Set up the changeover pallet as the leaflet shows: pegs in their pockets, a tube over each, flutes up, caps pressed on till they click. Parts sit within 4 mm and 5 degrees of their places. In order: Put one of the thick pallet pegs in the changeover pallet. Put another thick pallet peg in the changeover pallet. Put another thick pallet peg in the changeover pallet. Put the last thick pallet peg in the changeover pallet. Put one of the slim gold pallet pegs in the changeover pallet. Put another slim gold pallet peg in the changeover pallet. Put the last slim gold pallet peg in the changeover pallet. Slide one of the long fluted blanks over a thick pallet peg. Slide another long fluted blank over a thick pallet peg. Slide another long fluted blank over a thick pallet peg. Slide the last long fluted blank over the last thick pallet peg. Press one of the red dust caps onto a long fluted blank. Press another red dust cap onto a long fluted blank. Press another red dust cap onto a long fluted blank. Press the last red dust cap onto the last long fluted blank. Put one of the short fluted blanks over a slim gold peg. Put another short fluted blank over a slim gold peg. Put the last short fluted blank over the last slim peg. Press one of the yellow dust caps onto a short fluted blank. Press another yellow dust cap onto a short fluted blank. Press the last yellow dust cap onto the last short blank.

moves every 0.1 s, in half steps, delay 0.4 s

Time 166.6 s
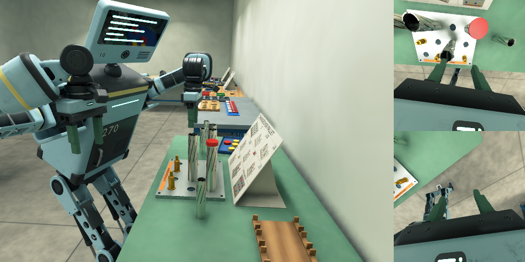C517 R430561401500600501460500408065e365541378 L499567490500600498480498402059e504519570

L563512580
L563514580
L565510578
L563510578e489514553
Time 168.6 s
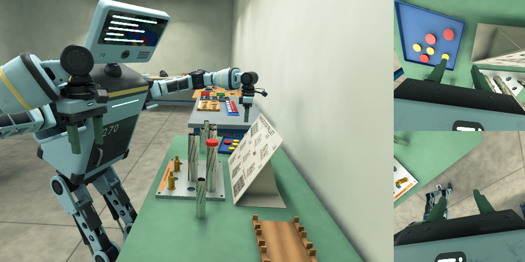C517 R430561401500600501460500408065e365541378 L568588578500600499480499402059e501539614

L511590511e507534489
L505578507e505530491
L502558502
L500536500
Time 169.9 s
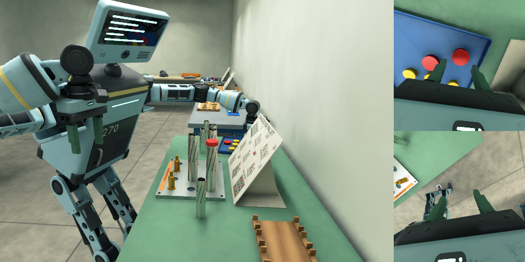C517 R430561401500600501460500408065e365541378 L576624588500600500481500402059e504554609

L500530500
L500520500
L500512500
hold
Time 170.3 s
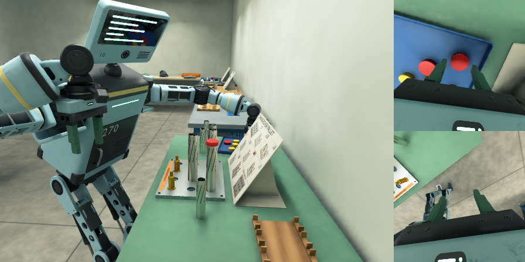C517 R430561401500600501460500408065e365541378 L578630587500600500481500402059e505558605

hold
L500498500500500500460
L500498500500500500460
L500500500500500500460
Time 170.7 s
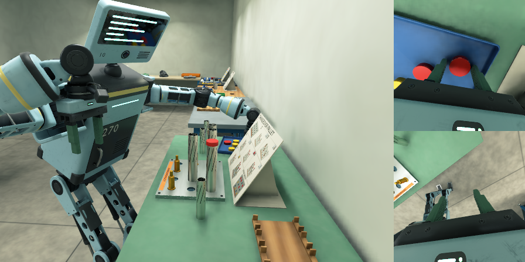C517 R430561401500600501460500408065e365541378 L578634587500600500481500402059e505559604

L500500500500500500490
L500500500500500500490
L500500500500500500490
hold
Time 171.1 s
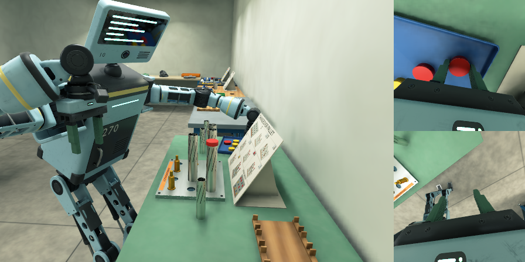C517 R430561401500600501460500408065e365541378 L578634587500600500481500402045e505559604

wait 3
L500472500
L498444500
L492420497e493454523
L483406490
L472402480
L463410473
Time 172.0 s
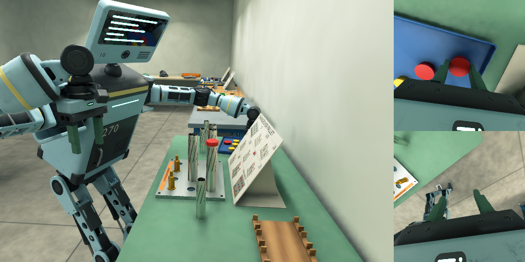C517 R430561401500600501460500408065e365541378 L578628587501600500481500402046e505556606

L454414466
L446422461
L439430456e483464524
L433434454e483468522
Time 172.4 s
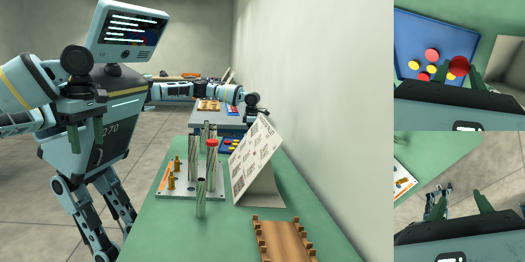C517 R430561401500600501460500408065e365541378 L571604582501600500481500402045e502546614

L431440451
L428444447
L428448443
L428452443
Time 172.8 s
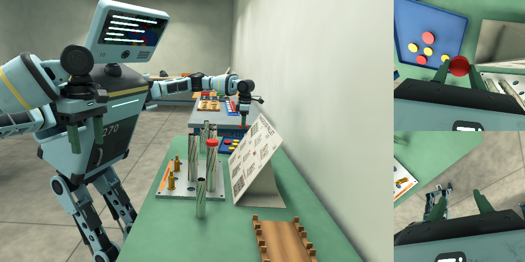C517 R430561401500600501460500408065e365541378 L559591573501600500480500402045e497539620

L429456437e501474488
L432458433
L434460428
L437466426
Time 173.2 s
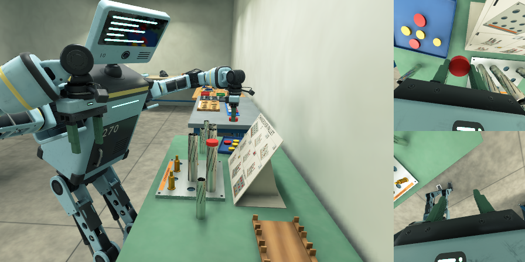C517 R430561401500600501460500408065e365541378 L541578560501600500480500402045e496535621

L437470422e516470454
L439472418500500500500e514464447
L446478417
L448482413
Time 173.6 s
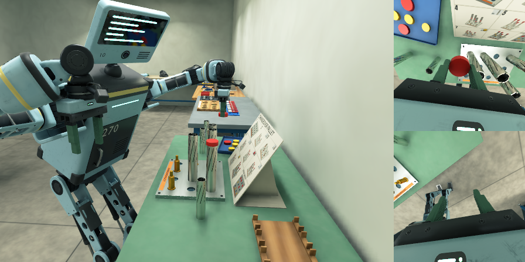C517 R430561401500600501460500408065e365541378 L527569544500600500480500402045e498529615

L452486412
L455488408e510472419
L453490408e504470416
L455490410
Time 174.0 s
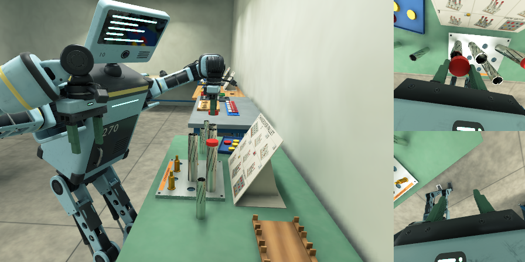C517 R430561401500600501460500408065e365541378 L515564524500600500480500402045e502522601

L460492417
L466498429
L476508453
L485514472
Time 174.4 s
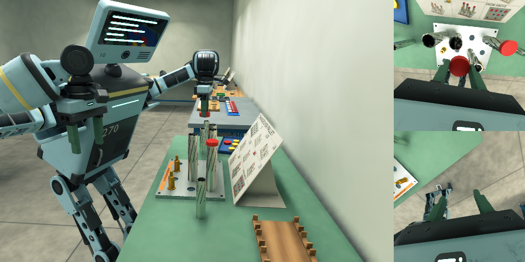C517 R430561401500600500460500408065e365541378 L504562504500600500480500402045e503517582

L495510489
L500504498
hold
hold
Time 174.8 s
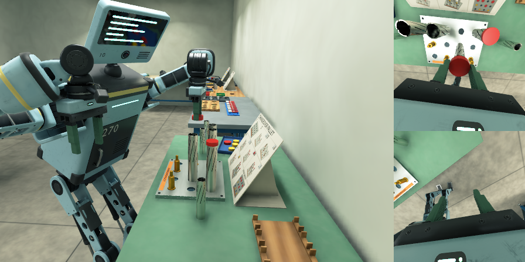C517 R430561401500600500460500408065e365541378 L500563495500600500480500402045e503516571

L496514503501498508500
L491530505502498518500
L489544505503500525500e512530499
L487548505505500525500
L492542503504500519500
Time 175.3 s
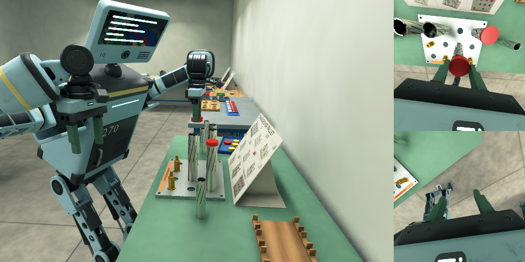C517 R430561401500600501460500408065e365541378 L500564495499600500480500402045e504517571

L496534502503500512500
L498524500501500506500
L498516500
L494506501
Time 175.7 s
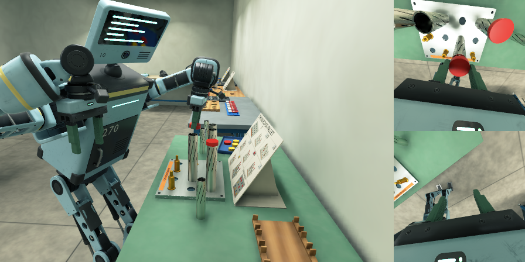C517 R430561401500600501460500408065e365541378 L497574496482598503481499402045e506525571

L492504501
L494504501497500490500
L498506502496500479500
L500506500495500473500
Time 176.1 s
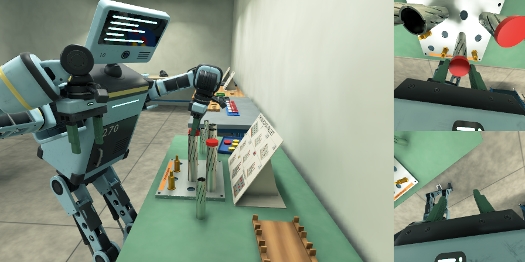C517 R430561401500600501460500408065e365541378 L497578496478597503481499402045e507527571

L500508500493502471500
L500510500496502481500
L502512500498500496500
L502514500
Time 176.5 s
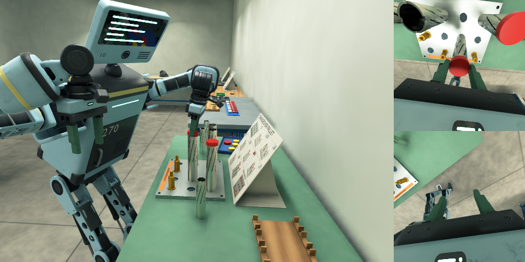C517 R430561401500600501460500408065e365541378 L496580496492600501481499402045e507525572

L500514500e500500500
L500520500
L500524500
L500524500
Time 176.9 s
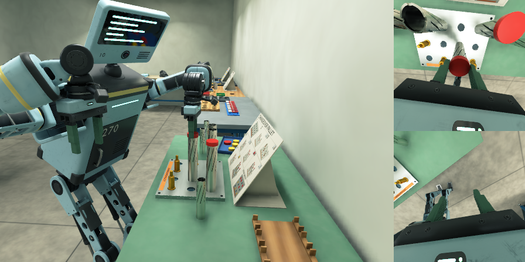C517 R430561401500600501460500408065e365541378 L496581496500600499480499402045e506524572

hold
hold
L502500498500500500500
hold
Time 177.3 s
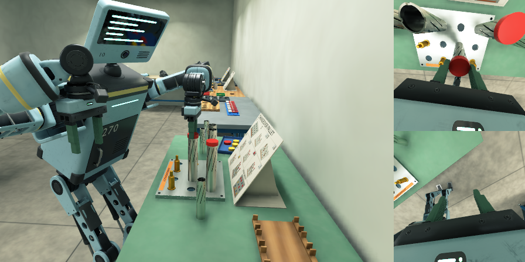C517 R430561402500600501460500408065e365541378 L496582496500600499481499402045e506523572

hold
hold
hold
L500502500500500500513
hold
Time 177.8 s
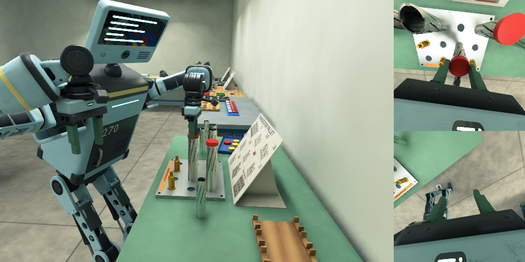C517 R430561401500600501460500408065e365541378 L496582495500600499481499402045e506523572

hold
hold
L500496500
L500482502
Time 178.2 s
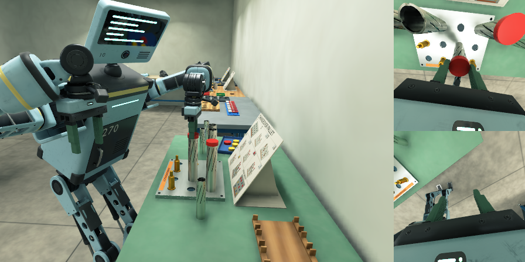C517 R430561401500600501460500408065e365541378 L496582495500600499481499402056e506523572

L501464506
L513444522
L529436540
L545458562e494490564
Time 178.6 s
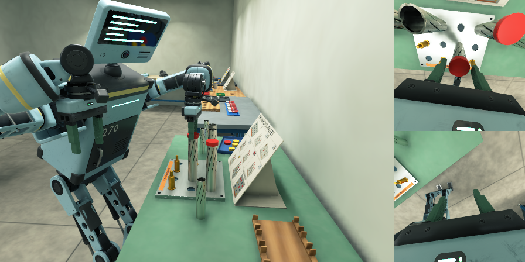C517 R430561401500600501460500408065e365541378 L496580496500600499481499402058e506523572

L555488579e495502576
L560506586
L560512586
L558516584502500500500
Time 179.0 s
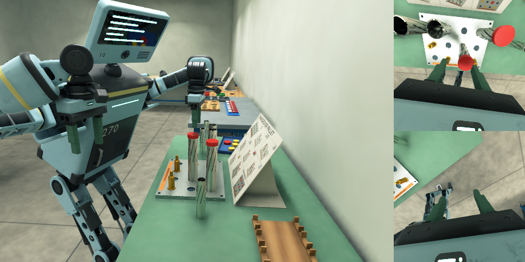C517 R430561401500600501460501408065e365541378 L502569504500600499481499402058e504519582

L558516584
L560516584
L560516584e481518560
L560518584
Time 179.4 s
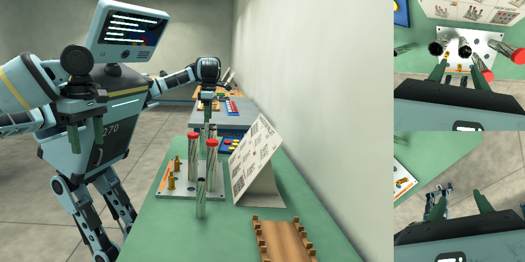C517 R430561402500600501460500408065e365541378 L515571523500600499481499402058e503524599

L559516582
L559516582
L559518582
L558520584e484514530
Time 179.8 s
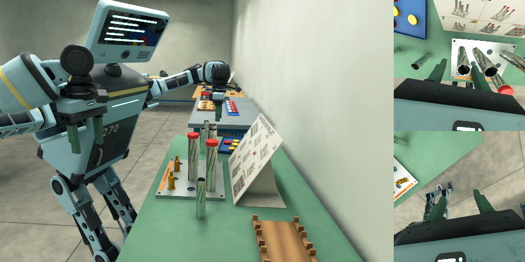C517 R430561401500600501460500408065e365541378 L530575545500600499481499402058e499530613

L560522584e484514528
L561524582e489516521
L559528582e492512515
L557534581502500500500
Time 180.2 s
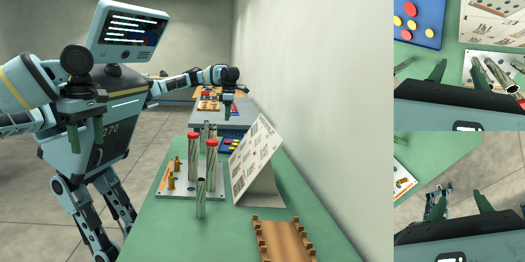C517 R430561401500600501460500408065e365541378 L543580564500600499481499402058e495535622

L555538577
L553544575
L554552573
L550560569
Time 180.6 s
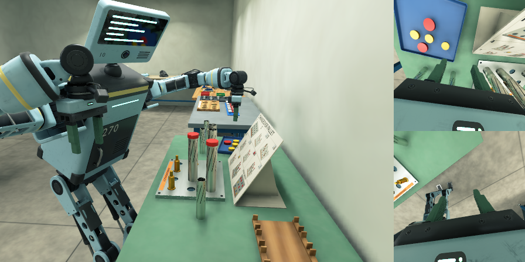C517 R430561401500600501460500408065e365541378 L556586582500600500481500402058e493538625

L545566562
L540578553
L533586542e517528478
L523584527e517528478
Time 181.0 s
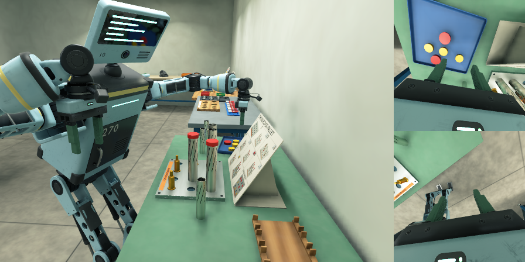C517 R430561401500600501460500408065e365541378 L566597596500600500481500402058e495543625

L514574514e512528481
L505558507
L502538502
L500518500
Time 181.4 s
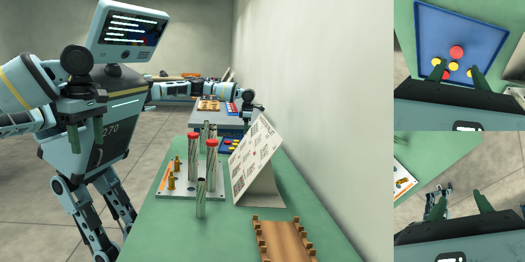C517 R430561402500600500460500408065e365541378 L573615606500600500481500402058e498549620

hold
hold
L500502500
L496514503
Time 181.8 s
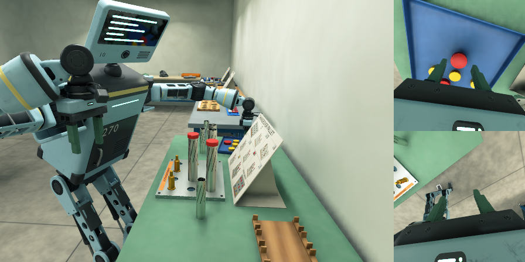C517 R430561402500600501460500408065e365541378 L574624607500600500481500402058e499553618

L493528505
L494536503
L498538500
L500530500
L500520500
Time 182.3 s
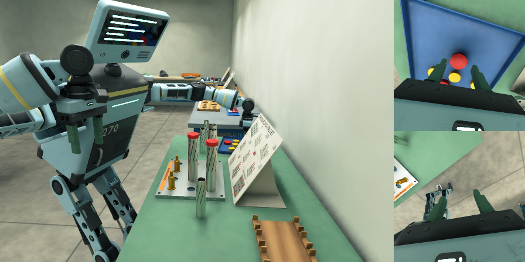C517 R430561401500600501460500408065e365541378 L573626608500600500481500402058e499554619

L500510498
hold
L500500500
L500500500500500500460
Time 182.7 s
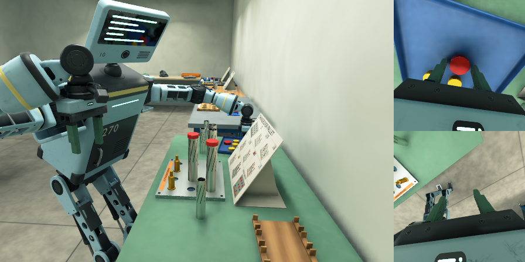C517 R430561401500600501460500408065e365541378 L573633608500600500481500402058e499557618

L500500500500500500460
L500500500500500500460
L500500502500500500490
L500500502500500500490
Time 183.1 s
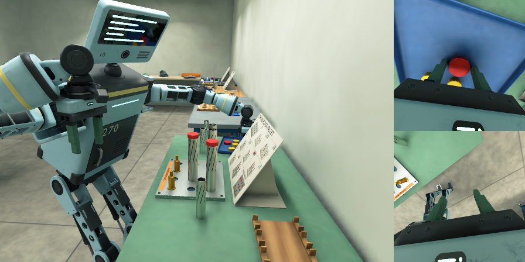C517 R430561401500600501460500408065e365541378 L573634608500600500481500402058e499558618

L500500500500500500490
hold
hold
hold
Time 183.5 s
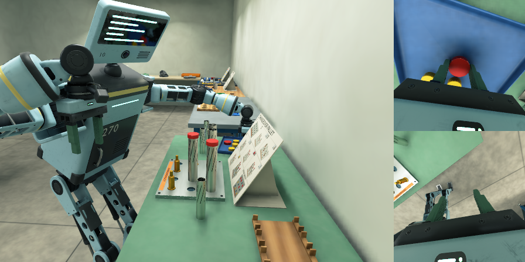C517 R430561401500600501460500408065e365541378 L573634608500600500481500402045e499558618

hold
L498474498
L495448491
L482434468
L469436444e483462526
L462440431e485464520
L459446424e490474513
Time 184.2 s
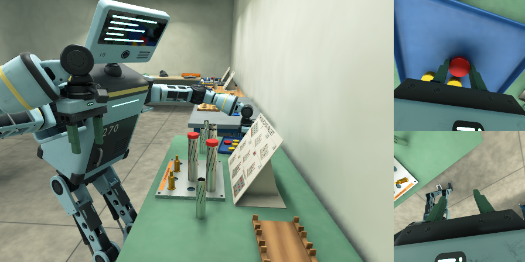C517 R430561401500600501460500408065e365541378 L573630607501600500481500402045e498555620

L457448422e495478505
L457448422e498476500
L459448424
L459450424
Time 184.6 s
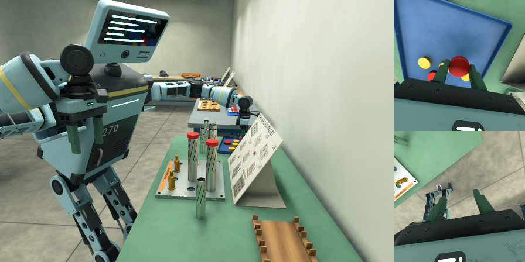C517 R430561401500600501460500408065e365541378 L566616595501600500481501402045e495548624

L459448422
L457446422
L457448424
L459448424e516472470
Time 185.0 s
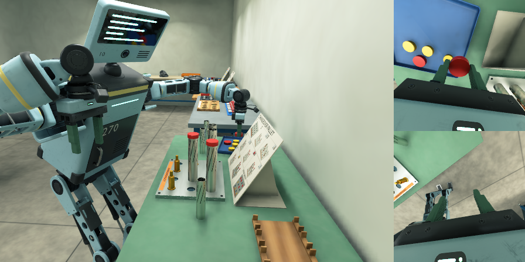C517 R430561401500600501460500408065e365541378 L557605578501600500481500402045e496543624

L459446422e516466466
L459448422e515470462
L459446422e516468456
L459450424
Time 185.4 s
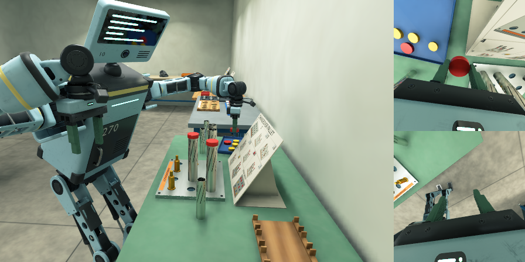C517 R430561401500600500460500408065e365541378 L547593560500600500481500402045e498538618

L457448422
L459448422500500500500
L461448425
L459450424e505462440
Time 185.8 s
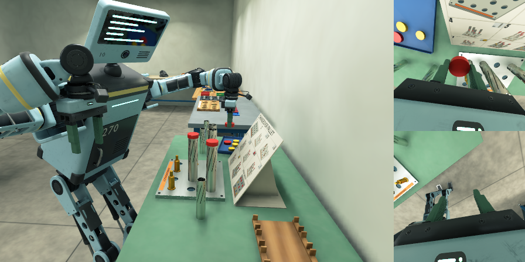C517 R430561401500600500460500408065e365541378 L538581543500600500481500402045e502532609

L462454431
L469464442
L477484457
L485500474
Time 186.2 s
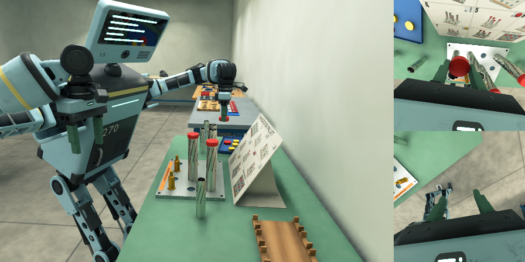C517 R430561401500600500460500408065e365541378 L529569526500600500481500402045e504524596

L495504489
L498502496
hold
hold
